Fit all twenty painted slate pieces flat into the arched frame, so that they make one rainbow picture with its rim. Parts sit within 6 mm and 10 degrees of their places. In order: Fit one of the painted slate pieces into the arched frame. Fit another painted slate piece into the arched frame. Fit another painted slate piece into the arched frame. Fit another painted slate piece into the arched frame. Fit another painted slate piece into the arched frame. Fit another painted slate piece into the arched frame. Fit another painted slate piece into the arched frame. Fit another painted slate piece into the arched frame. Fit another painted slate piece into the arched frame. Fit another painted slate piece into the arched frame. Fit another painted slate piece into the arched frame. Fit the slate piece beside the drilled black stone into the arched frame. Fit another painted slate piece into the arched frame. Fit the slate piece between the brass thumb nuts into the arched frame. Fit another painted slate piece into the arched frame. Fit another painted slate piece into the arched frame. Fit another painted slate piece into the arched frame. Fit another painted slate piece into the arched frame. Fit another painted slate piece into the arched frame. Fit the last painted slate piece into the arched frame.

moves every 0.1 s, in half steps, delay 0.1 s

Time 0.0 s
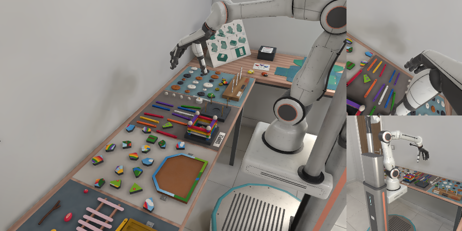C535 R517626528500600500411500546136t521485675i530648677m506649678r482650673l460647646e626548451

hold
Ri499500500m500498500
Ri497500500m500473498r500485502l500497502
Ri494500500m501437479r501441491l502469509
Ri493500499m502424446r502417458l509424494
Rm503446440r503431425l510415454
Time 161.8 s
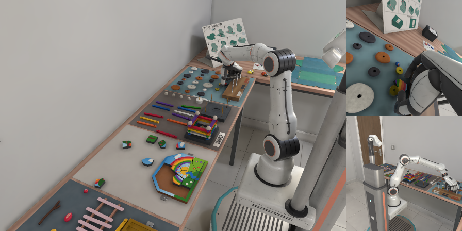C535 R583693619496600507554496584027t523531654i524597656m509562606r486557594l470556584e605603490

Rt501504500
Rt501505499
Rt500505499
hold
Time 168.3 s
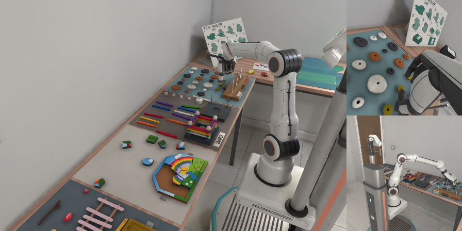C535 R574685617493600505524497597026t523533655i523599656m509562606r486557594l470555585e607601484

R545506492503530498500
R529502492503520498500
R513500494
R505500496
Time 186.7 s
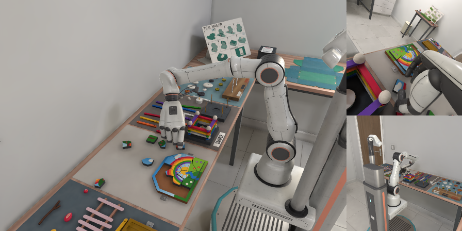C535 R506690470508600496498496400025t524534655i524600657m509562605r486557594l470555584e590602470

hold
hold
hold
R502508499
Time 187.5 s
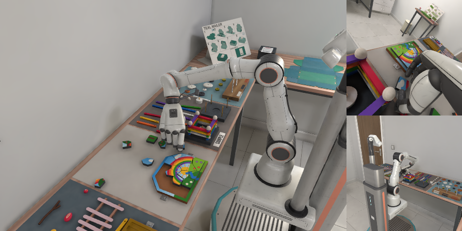C535 R506694470507600497498497400025t524534655i524599657m509562605r486557594l470555584e589602470

Ri500495500
Ri501495500
Rt500502500i501495500
Rt500499499i501497499r500500499
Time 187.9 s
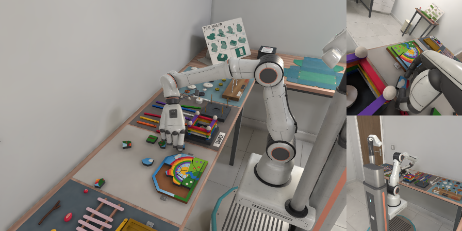C535 R506694471507600497498497400018t524539655i524595657m509562605r486557594l470555584e589602471

R503500500t500504498i501494497m500500496r500501496l500501497
Rt500509496i501491495r500500496l501501496
Rm500500495r500500496
R502498499t501512496i501489496m500500495r500500496l501501497
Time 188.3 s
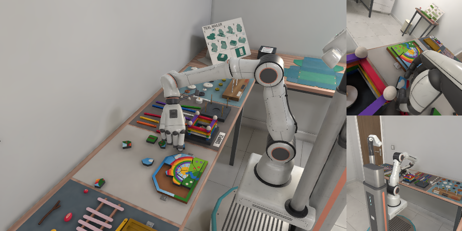C535 R506695471507600497498497400018t524538655i524593657m509562602r486557590l470556581e589602471

R502490499i502489496r500500496l501501497
R500480500500502500500m500500496r500501496l500501497
R496472498500510500500m500500496r500501496l500501497
R492470493500520500500
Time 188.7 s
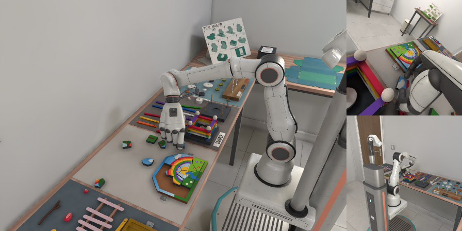C535 R506692470507600497496497400018t524538655i524593657m509562596r486557586l470558577e590602470

R486470488500536500500m500500496r499501496l500501497
R480472485498550501500m500500496l500501497
R475480481498558501500
R471488480500564503500t502512496m500502498r500502498l500500498
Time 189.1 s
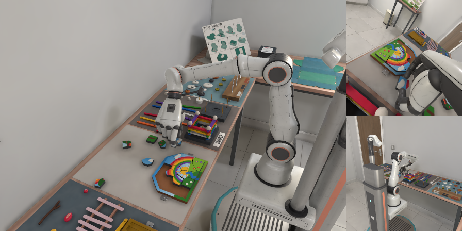C535 R501686467507600495467497406018t524538655i524593657m509562591r486558581l469559574e596600468

R471494477500566503500
R475496479501564504500
R480498480501562504500m500500499r499502499
R482498481501556504500
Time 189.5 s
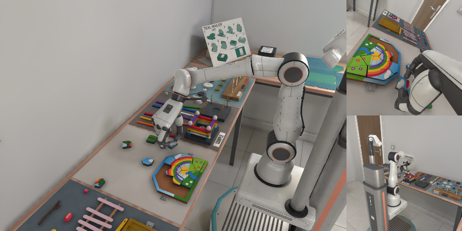C535 R495685463504600492427498432019t525538655i524593657m509564590r486560580l469559572e607598463

R485498481501552504500
R486498483501546504500
R488498484501542504500
R490498487501538504500
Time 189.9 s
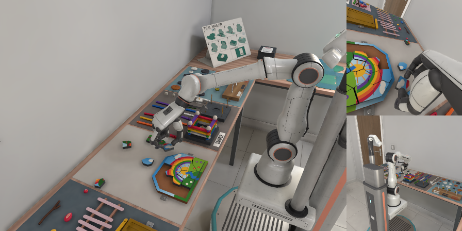C535 R491685459500600491407497464019t525538655i524593657m509564589r485561579l469559572e617598460

R493498488502536503500
R494498489501534502500
R494500489501532502500
R494500489501530502500
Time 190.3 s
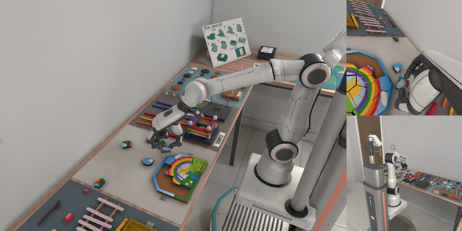C535 R489685456497600492401496491019t525538655i524593657m509564589r485561579l469559572e623598460

R496500488503530500500
R494498489503530500500
R494498489501530502500
R496498488501532502500
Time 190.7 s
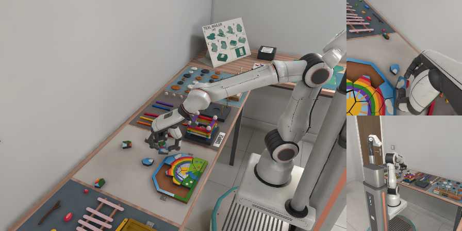C535 R487685454494600494401495513019t525538655i524593657m509564589r485561579l469559572e624598461

R497500487500534500500
R496498488500536500500
R497500487502540499500
R498500484503544500500
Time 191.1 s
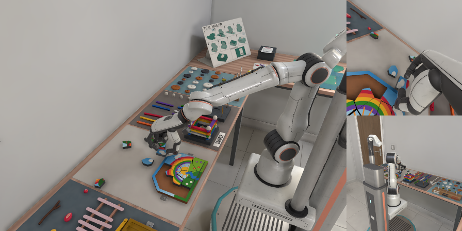C535 R486685451492600495408495539019t525538655i524593657m509564589r485561579l469559572e623598462

R496498482501550502500
R498498481501558502500
R500500477502564499500
R502502473503568498500
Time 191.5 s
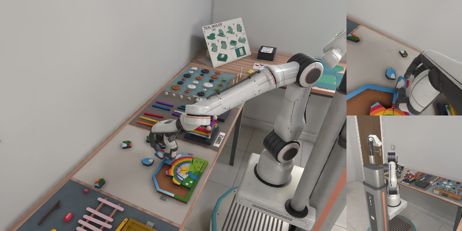C535 R485685447490599499431493572019t525538655i524593657m509564589r485561579l469559572e615598460

R505502473502570496500
R507502474500572497500
R509502473500572497500
R510502471502572496500
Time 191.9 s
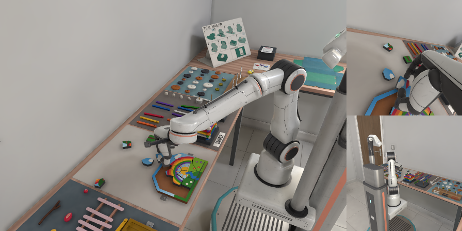C535 R486685442490599505477493597019t525538655i524593657m509564589r485561579l469559572e598600452

R510502474502570496500
R511504476499566496500
R511504479499556496500
R509504483499548496500
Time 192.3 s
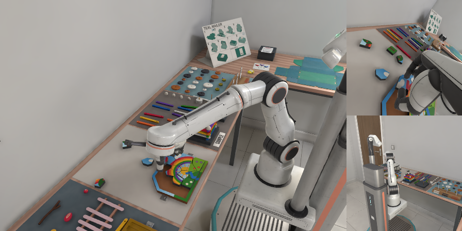C535 R488685437494599510527492596019t525538655i524593657m509564589r485561579l469559572e581607443

R507508489498534497500
R505514493498522497500
hold
R503502500499502498500
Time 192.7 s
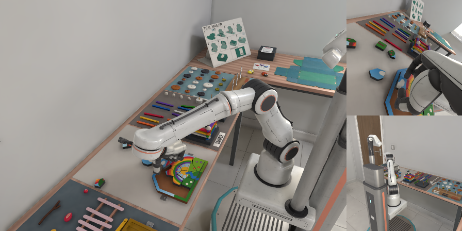C535 R489687434498599511548491587019t525538655i524593657m509564589r485561579l469559572e572612440

hold
hold
R503506500498496501500
R504512499500494503500
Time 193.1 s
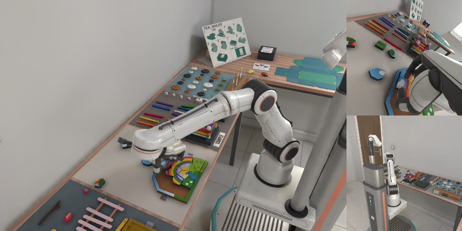C535 R489687434498599510548492587019t525538655i524593657m509564589r485561579l469559572e571612439

R507512499500494503500
R507508499
R506504501
R506504501
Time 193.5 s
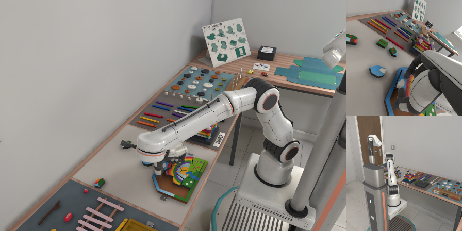C535 R490690434496599510545493589019t525538655i524593657m509564589r485561579l469559572e573611440

R503504500
R501506502t500509497i501492497
R503504500t500503499i500497499
R504502502t500499500i500501500
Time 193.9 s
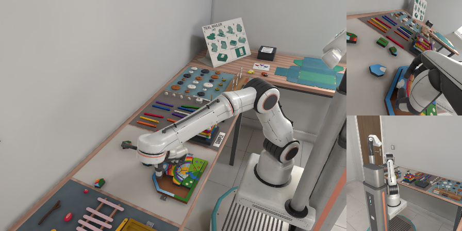C535 R490691434497599510545493589019t525538655i524593657m509564589r485561579l469559572e573611440

Rt500498500i500502500
Rt500498500i500503500
Rt500497500i500504500
hold
